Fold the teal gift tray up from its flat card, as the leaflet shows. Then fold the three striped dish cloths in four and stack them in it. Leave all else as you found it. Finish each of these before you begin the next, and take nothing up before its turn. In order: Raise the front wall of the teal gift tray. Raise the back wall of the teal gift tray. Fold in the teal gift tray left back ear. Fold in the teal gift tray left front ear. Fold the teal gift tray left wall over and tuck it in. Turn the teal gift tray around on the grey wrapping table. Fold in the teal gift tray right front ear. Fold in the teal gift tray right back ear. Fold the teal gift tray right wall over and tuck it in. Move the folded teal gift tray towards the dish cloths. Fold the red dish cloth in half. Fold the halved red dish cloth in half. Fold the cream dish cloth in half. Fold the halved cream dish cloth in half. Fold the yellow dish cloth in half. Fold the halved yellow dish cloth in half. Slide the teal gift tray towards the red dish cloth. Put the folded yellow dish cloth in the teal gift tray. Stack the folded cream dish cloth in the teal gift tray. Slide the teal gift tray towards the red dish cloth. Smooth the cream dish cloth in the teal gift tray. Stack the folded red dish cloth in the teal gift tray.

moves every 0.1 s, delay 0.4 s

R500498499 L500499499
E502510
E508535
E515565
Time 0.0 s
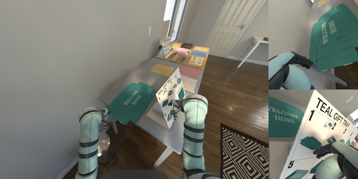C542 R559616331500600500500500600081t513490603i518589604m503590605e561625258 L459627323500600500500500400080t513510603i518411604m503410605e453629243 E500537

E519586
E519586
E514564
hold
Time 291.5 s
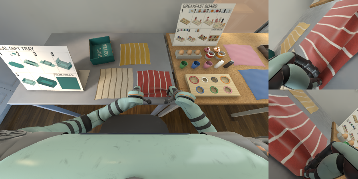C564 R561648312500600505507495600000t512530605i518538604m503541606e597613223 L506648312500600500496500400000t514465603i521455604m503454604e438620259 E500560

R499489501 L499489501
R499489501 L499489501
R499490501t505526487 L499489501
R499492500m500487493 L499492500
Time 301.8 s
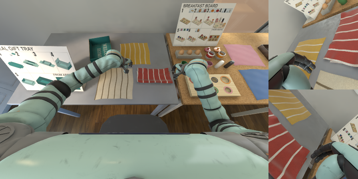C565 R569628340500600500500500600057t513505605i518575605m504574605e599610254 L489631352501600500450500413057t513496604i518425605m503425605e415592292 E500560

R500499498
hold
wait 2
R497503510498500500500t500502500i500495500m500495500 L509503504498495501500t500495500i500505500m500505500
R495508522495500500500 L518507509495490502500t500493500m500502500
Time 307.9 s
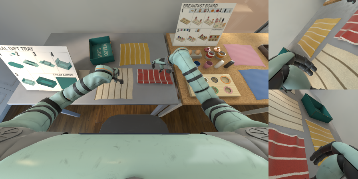C565 R539631352500600500424500565044t513511605i518567605m504568605e592603276 L469628330500600500492500400042t513487604i518433605m503433605e402601273 E500560

R481501497500484501500 L479501486499498500500
R481501497501484501500 L479501486
R481501497501484500500 L480501486500498501500
R480501497500484500500 L480501487500498501500
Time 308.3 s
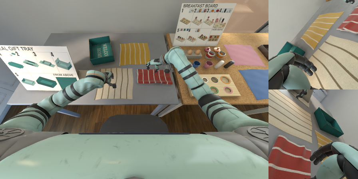C565 R531632351499600500412499547044t513511605i518567605m504568605e589602280 L461629325500600500494501400042t513487604i518433605m503433605e396600267 E500560

R481501497500484501500 L480501487500498500500
R481501497500484501500e480497511 L480500486500498500500
R486500498500488500500 L485500489
R494499499 L493500494
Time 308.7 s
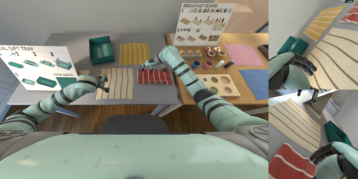C565 R523633350499600500403499524044t513511605i518567605m504568605e584600285 L452630320500600500497500400042t513487604i518433605m503433605e388597259 E500560

L499499498
R501499499
hold
hold
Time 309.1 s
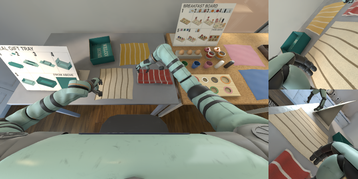C565 R516634350498600500400498504044t513511605i518567605m504568605e577599290 L444631315500600500499500400042t513487604i518433605m503433605e381592251 E500560

hold
R502499499 L501499499
hold
hold
hold
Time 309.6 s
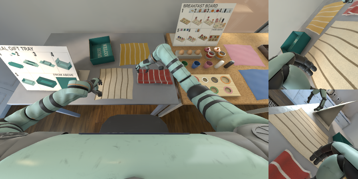C565 R515634350498600500400498504044t513511605i518567605m504568605e577599290 L444631315500600500499500400042t513487604i518433605m503433605e381592251 E500560

R496514498501498500500
R491529496
R494526497500499500500 L501499499500499500500
R498516498
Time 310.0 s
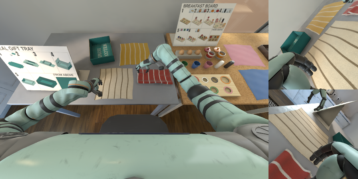C565 R516635350498600500400498504044t513511605i518567605m504568605e577599290 L444631315500600500499500400042t513487604i518433605m503433605e381592251 E500560

R500507498
hold
hold
hold
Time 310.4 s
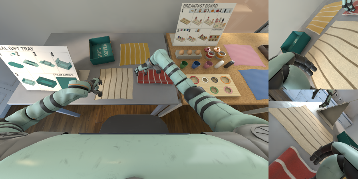C565 R513645349498600500400498502044t513511605i518567605m504568605e573601288 L444631315500600500500500400042t513487604i518433605m503433605e382592251 E500560

R501499499
R501500499
hold
R500500499
hold
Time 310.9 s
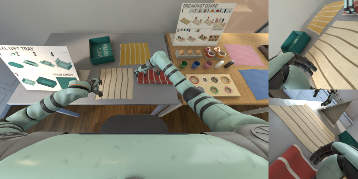C565 R513646349498600500400498502044t513511605i518567605m504568605e573602288 L444631315500600500500500400042t513487604i518433605m503433605e381592251 E500560

hold
R501500499t500503500i500498500m500499500
Rt500511498i500493499m500496499
Rt500504500i500498500m500499500
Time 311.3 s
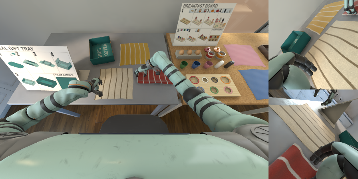C565 R513647349498600500400498502044t513511605i518567605m504568605e572602288 L444631315500600500500500400042t513487604i518433605m503433605e381592251 E500560

R501500499t501512498i500493499m500495499
Rt500499500i500500501m500500501
R500500500t500505500i500496500m500498500
Rt499497501i500499500m500499500
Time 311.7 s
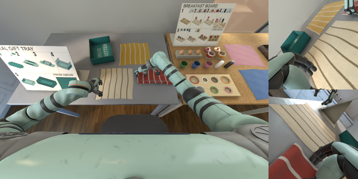C565 R513647349498600500400498502039t513514604i518565605m504566605e572602288 L444631315500600500500500400042t513487604i518433605m503433605e381592251 E500560

R500499499t500501500i500497499
Rt501509498i500493499m500496499
R501500499t502520494i499487497m500493498
R501501499t502524492i499485496m500491498
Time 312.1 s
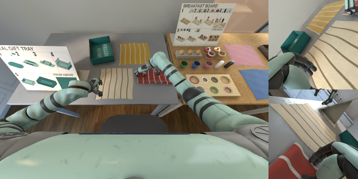C565 R513648349498600500400498502030t513520604i518561605m504564605e572602288 L444631315500600500500500400042t513487604i518433605m503433605e381592251 E500560

Ri500488496m500492498
Rt500505499i500495499m500495500
R501500499t498481506i501511503m500504503
Rt499486506i500507503m500505503
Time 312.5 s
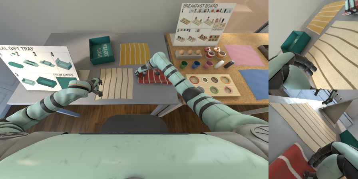C565 R513648349498600500400498502010t514532601i517551603m504558604e572602288 L444631315500600500500500400042t513487604i518433605m503433605e381592251 E500560

R501501499t499486504i500509503m500503502
Rt500496501i500504501 L500499499
Rt500503500i500499500m500499500
Rt501509498i500496499m500497500
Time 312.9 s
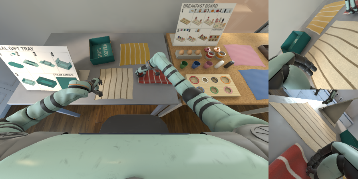C565 R513648349498600500400498502010t513531603i518551604m504554604e572602288 L444631315500600500500500400042t513487604i518433605m503433605e381592251 E500560

R501501499t501515495i500492498m500495499
Rt502519492i499488496m500493498
R501501499t502516492i499489496m500494498
Rt502513494i499490496 L501498499
